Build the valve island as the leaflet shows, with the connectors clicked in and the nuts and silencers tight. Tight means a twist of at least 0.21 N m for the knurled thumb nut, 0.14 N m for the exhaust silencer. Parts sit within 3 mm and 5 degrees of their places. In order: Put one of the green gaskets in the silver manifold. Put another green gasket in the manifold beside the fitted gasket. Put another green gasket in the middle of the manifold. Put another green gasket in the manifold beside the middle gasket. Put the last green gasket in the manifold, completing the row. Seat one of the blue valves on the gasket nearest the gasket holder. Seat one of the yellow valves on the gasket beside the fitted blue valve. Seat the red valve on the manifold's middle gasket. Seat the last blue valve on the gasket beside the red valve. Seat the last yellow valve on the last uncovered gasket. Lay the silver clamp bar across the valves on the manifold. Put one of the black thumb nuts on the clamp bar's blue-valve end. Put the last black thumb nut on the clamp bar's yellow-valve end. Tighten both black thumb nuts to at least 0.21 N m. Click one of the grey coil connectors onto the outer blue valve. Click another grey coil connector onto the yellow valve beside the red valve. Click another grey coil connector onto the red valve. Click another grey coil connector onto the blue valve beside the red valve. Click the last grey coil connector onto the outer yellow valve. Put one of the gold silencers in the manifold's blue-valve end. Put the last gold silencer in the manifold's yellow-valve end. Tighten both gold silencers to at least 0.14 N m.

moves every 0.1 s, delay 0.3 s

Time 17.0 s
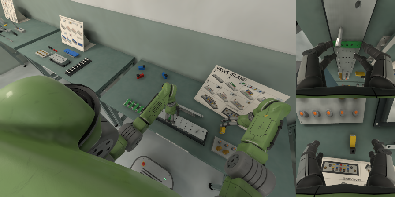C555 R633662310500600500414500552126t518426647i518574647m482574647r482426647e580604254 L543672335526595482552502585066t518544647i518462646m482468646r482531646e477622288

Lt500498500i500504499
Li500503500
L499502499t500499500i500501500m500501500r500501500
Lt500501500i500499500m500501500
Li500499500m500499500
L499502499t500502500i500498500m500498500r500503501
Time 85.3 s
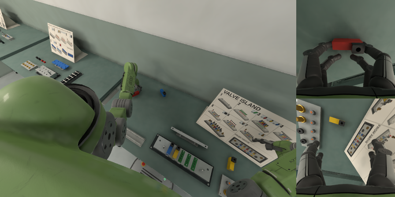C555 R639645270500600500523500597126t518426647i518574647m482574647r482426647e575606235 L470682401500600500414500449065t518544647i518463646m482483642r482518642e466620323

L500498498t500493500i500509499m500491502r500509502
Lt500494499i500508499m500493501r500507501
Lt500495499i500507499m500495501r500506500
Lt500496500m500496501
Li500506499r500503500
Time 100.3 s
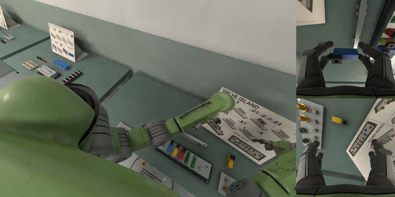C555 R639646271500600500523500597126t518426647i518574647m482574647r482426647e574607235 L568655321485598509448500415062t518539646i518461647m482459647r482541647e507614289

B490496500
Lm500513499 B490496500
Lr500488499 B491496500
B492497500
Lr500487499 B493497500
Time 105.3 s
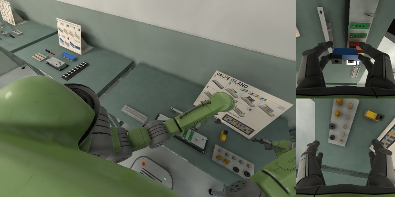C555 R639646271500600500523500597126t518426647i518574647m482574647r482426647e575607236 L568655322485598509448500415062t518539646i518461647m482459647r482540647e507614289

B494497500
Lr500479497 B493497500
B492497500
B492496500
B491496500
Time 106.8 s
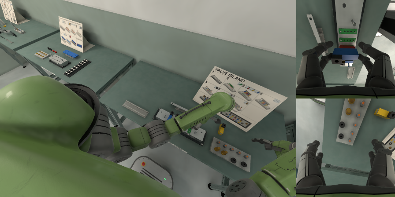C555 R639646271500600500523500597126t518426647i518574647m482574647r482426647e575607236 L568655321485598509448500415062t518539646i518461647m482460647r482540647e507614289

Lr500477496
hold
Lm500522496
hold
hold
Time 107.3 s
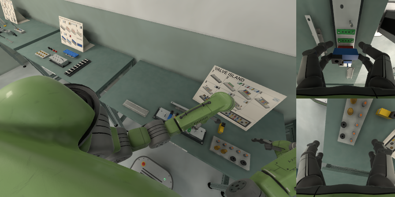C555 R639646271500600500523500597126t518426647i518574647m482574647r482426647e575607235 L568655321485598509448500415062t518539646i518461647m482460647r482540647e507614289

L497511499
L496523500m500523495e497514500
L496530500
L498527500r500476495
L499517499
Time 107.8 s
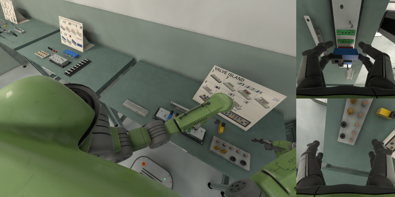C555 R639646271500600500523500597126t518426647i518574647m482574647r482426647e574607235 L567658321485598509448500415062t518539646i518461647m482460647r482540647e507615289

hold
hold
hold
hold
hold
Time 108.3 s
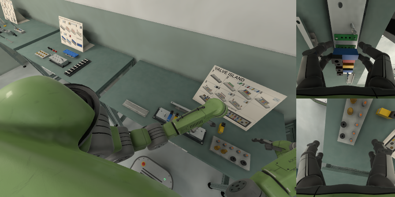C555 R639646271500600500523500597126t518426647i518574647m482574647r482426647e574607235 L567667321485598509448500415062t518539646i518461647m482460647r482540647e506621288

L498499500r500475495
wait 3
L499501500
L499504500m500524495
L499507500
L499507500
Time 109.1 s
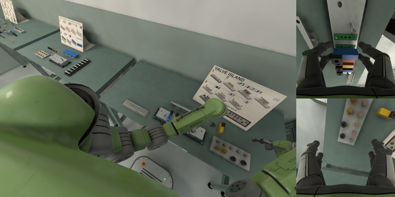C555 R639646271500600500523500597126t518426647i518574647m482574647r482426647e574607235 L567667321485598509448500415062t518539646i518461647m482460647r482540647e505621288

L498507500
L498505500
L498503499r500474495
hold
hold
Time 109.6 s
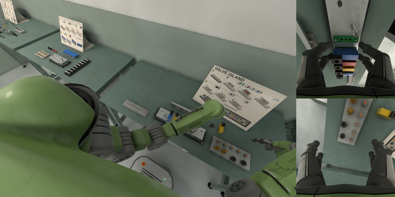C555 R639646271500600500523500597126t518426647i518574647m482574647r482426647e574607235 L567671322485598509448500415062t518539646i518461647m482460647r482540647e505623288

L499498500t500506500i500494500m500518496r500480496
L499497500t500511500i500488500m500512498r500486498
Lm500510499r500488499
Lm500509499r500490499
Lm500507499r500492499
Lm500506500r500494500
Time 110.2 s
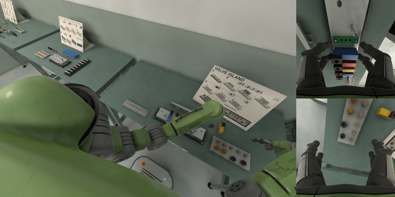C555 R639646271500600500523500597126t518426647i518574647m482574647r482426647e574607235 L567671322485598509448500415073t518545646i518456647m482459646r482540646e505623288

Lm500504500r500496500
Lm500502500r500498500
Lm500501501r500499500
Lm500499501r500501500
R498501501t500504500i500496500m500496500r500504500 Lm500498500r500503500
R497509506500501500500t500509500i500491500m500491500r500509500 L498498499m500497500r500504500
R496517515500503500500t500512500i500489500m500489500r500511500e501507506 Lm500494500r500506500
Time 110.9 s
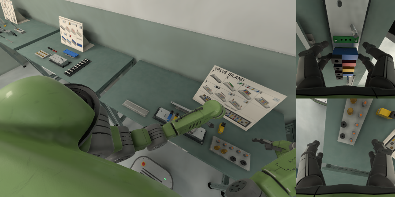C555 R639646271500600500523500597126t518426647i518574647m482574647r482426647e574607235 L567671322485598509448500415085t518550646i518449647m482457647r482541647e505623288

R494520527500506500500t500506501i500498501m500498501r500502501 Lm500494500r500506500
R492520539500509499500t500511502i500482503m500482503r500518503 L499499500r500505500
R491520548500510499500t500497499i500498499m500498499r500503499
R490520554500511499500t500498498m500500498r500500498
R489519556501512499500t500499499i500505498m500505498r500495498
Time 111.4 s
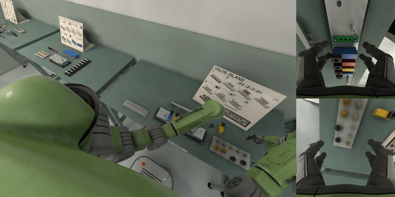C555 R638653279499600500529500596111t518437647i518565648m482565648r482435648e575610238 L567671322485598509448500415085t518550646i518449647m482451647r482548647e505623288

R488520555501512499500t500513502i500483501m500482501r500517501 L499495499
R489519549501511499500t500501500i500500499m500501500r500499500 L498484500
R491519540501509499500t500498499i500503499m500503499r500497499 L495475502500499500500
R494519528502506499500 L489476509500497499500
R495517517502504499500 L480482518500495499500
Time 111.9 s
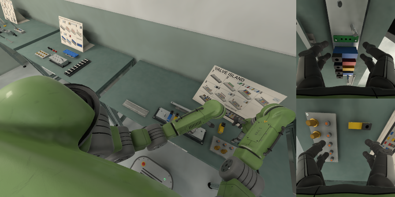C555 R633664306500600499548501588091t518445648i518552648m482552648r482448648e579615251 L567670321485599509448500415085t518550646i518449647m482450647r482550647e505623288

R497509507 L469488528499492498500
Rr500499500e500503501 L462491536499490498500e479495512
Re500503500 L457492541500489497500e477495512
Re500503500 L455493543500489497500e478495512
Re501503501 L455496543500489498500e480498514
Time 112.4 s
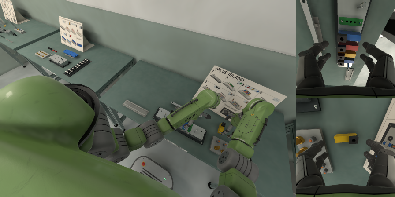C555 R631672317500600499555500583103t518440647i518559647m482560647r482441647e580617259 L557660330488599507456501410085t518550646i518449647m482450647r482550647e501620290

L455498544500488498500e483500515
Re502494502 L456500543500488498500
L456501543500489498500
L456502543500489498500
L455503543500489497500
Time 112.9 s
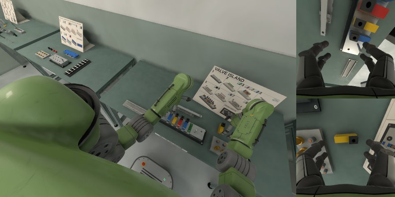C555 R631673317500600500555500584104t518440646i518559647m482560647r482440647e581619259 L535659353492600504475502403085t518550646i518449647m482450647r482550647e489619297

L455504543500488497500
L455504543500488498500
L456504542500489498500
L457504541500489498500
L460504538500490498500
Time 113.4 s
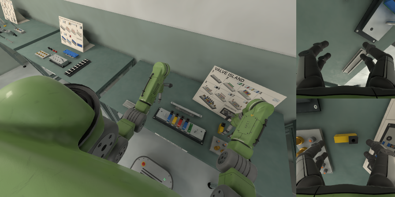C555 R631673317501600500555500584104t518440646i518559647m482560647r482440647e581618259 L513661376496600501496501400085t518550646i518449647m482450647r482550647e482620307

L466503533500491498500
L476503523500494499500
L486503513501496500500
L494501504
hold
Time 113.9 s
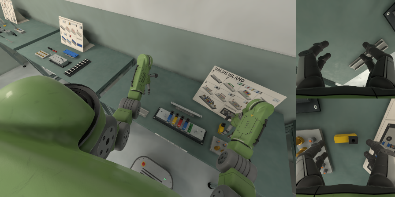C555 R631673317501600500555500584104t518440646i518559647m482560647r482440647e581618258 L493663395500600499514499401085t518550646i518449647m482450647r482550647e476617321

L500499498
hold
hold
hold
L501499498
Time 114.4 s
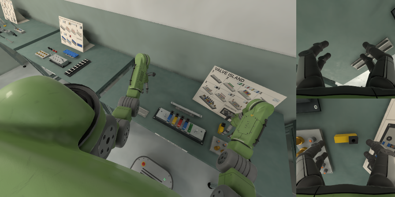C555 R631673317501600500555500584104t518440646i518559647m482560647r482440647e581618258 L490664398500600500516500401085t518550646i518449647m482450647r482550647e474617324

L502499498
hold
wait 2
R500515499500498501500t500505500i500496500m500496500r500504500
R501529499500496501500t500510500i500490500m500491500r500509500
R501528499t500512500i500488500m500488500r500512500
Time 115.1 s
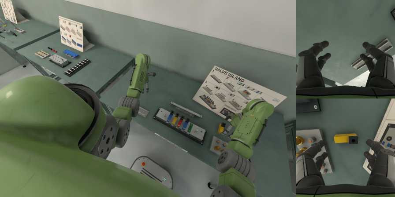C555 R631673317501600500555500584104t518440646i518559647m482560647r482440647e581618258 L491664398500600500516500401085t518550646i518449647m482450647r482550647e474617324

R501517499i500488500m500488500r500512500
R500507499t500505500i500488500m500488500r500512500
Rt500504500i500495500m500495500r500511500
Rt500505500i500495500m500495500r500505500
Rt500507500i500496500m500496500r500504500
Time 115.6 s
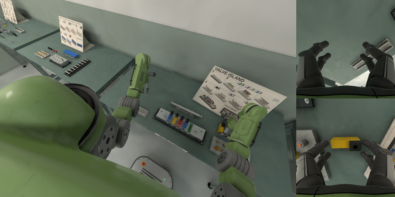C555 R632683317499600500552501585080t518452646i518548646m482548647r482451647e581620258 L491664398500600500516500401085t518550646i518449647m482450647r482550647e474617323

Rt500499500i500495500m500495500r500504500
Rt500504500i500486499m500487499r500514499
Rt500511499i500477496m500479496r500522496
Rt500517498i500475495m500477495r500523494
Rt500514498i500480496m500487497r500513496
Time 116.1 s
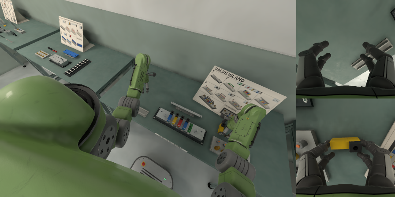C555 R632683317500600500552500585068t518457647i518541647m482539647r482462647e581620258 L491664398500600500516500401085t518550646i518449647m482450647r482550647e475617324

Ri500482497m500497500r500503500
R500499498t500511499i500486498m500506502r500494503
Rt500509500i500489499m500509503r500491503
Rt500507500i500491499m500509502r500491502
Rt500506500i500492499m500507501r500493501
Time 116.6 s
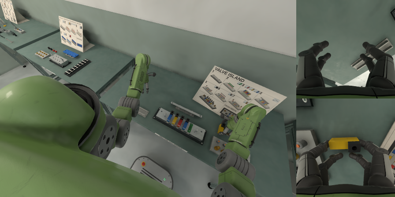C555 R632683317500600500552500585064t518457646i518537647m482517643r482485642e581620258 L491664398500600500516500401085t518550646i518449647m482450647r482550647e475617323

Rt500505500i500493499m500506501r500494501
Rt500504500m500505501
R499494499i500494500m500504501r500496501
R498483499t500504500
R492474499t500505500i500493499m500501500r500499500
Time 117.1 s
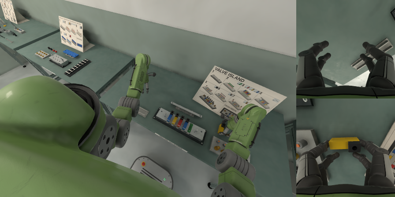C555 R632683317500600500552500585066t518456647i518538647m482528645r482474645e581621258 L491664398500600500516500401085t518550646i518449647m482450647r482550647e475617323

R481471498t500507500i500491499m500497500r500503500
R469471498t500508499i500490498m500496499r500504499
R457471498t500507499
R449471498t500506500i500491499m500499500r500501500
R446472498t500504500i500492499m500502500r500498500
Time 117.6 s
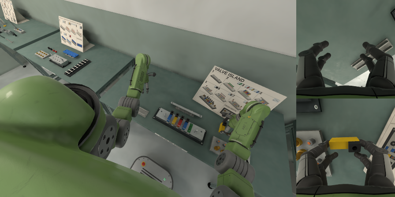C555 R628675316500600500552500585066t518456647i518538647m482531646r482471646e578620257 L491664398500600500516500401085t518550646i518449647m482450647r482550647e474617323

R445474498m500503501r500497501
R445477498t500504500i500493500
R445483498m500503501r500498501
R447492498t500503500i500494499m500502500r500498500
R453502498
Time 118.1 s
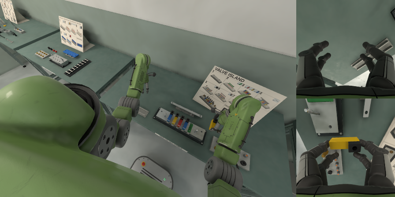C555 R604660316501600501552499585066t518456647i518539647m482529646r482472646e566620252 L491664398500600500516500401085t518550646i518449647m482450647r482550647e475617324

R463512498499499501500t500505500i500493499m500499500r500501500
R475523498t500508499i500490499m500495499r500505499
R488531499t500511499i500486498m500492498r500508498
R496528499t500509499i500487498m500494498r500505498
R499515499t500506500i500489499m500499500r500501500
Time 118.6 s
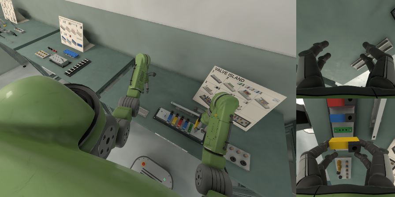C555 R579658316501600500552500586066t518456647i518538647m482532647r482470646e556622247 L491664398500600500516500401085t518550646i518449647m482450647r482550647e475617324

Rt500505500i500491499m500503501r500497501
Ri500492499m500505501r500495501
Rt500504500r500496501
Ri500494500m500504501r500496501
R501499501500501500500t500503500
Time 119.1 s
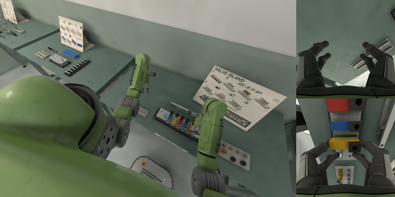C555 R575668316500600499551501586066t518457647i518538647m482526645r482475645e555628245 L491664398500600500516500401085t518550646i518449647m482450647r482550647e475617323

R502500502t500504499i500493499m500501500r500499500
R501503501t500506500i500491499m500498500r500502500
R500506499t500508499i500490498m500496499r500504499
R500507498t500507500
R500507498t500506500i500491499m500499500r500501500
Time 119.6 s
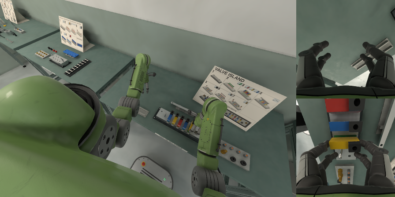C555 R576668317500600499552501585066t518456647i518539647m482531646r482470646e555628246 L491664398500600500516500401085t518550646i518449647m482450647r482550647e475617324

R500507499501501500500t500505499i500493499m500502500r500498500
R500505499t500504500
R500502499t500503500m500503501
Ri500494499r500498500
Rt500505500i500493499m500501500r500499500
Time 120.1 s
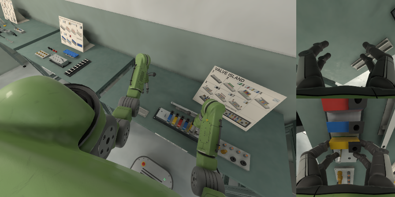C555 R576672317500600500553500585066t518457647i518539647m482529646r482473646e555630245 L491664398500600500516500401085t518550646i518449647m482450647r482550647e475617324

Rt500507500i500491499m500497499r500503500
Rt500509500i500489499m500495499r500505500
Rt500508499
R501500498t500506499i500490499m500499500r500501500
Rt500505499i500492499m500502500r500498500
